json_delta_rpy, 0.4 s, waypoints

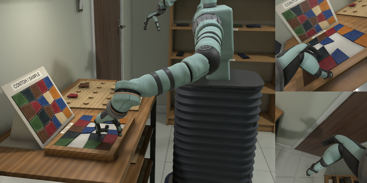R 361 -375 275, 0 0 -100, 91 -42 0, 81, tips 13 -10 103, 18 89 104, 3 90 105. L 354 633 42, -9 -35 -93, -100 3 9, 39, tips 13 -4 105, 13 -75 106, 5 -37 61. Base. Camera 88 1537 486, 18 -94 -30, -98 -18 0

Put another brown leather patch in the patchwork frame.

{"right": {"position": {"x": -0.1, "y": -0.3, "z": -0.1}, "rotation": {"roll": 0.1, "pitch": 0.0, "yaw": 0.0}}, "left": {"position": {"x": 22.9, "y": -114.2, "z": 29.6}, "rotation": {"roll": 5.6, "pitch": -0.2, "yaw": -25.1}, "thumb": {"thumb_x": 0.1, "thumb_y": 0.6, "thumb_z": 0.0}, "index": {"index_x": 0.0, "index_y": -0.3, "index_z": 0.0}, "middle": {"middle_x": 0.0, "middle_y": -0.1, "middle_z": 1.3}}, "base": {"forward": -0.1, "left": 0.0, "turn_left": 0.0}}
